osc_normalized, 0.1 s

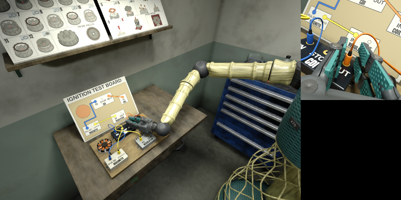R 974 -159 81, 92 -34 -18, -35 -94 0, 24. Camera 735 532 803, 12 -79 -61, -99 -12 -3

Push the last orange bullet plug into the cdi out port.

[-0.078, 0.027, 0.030, 0.000, 0.000, 0.000, 0.58]
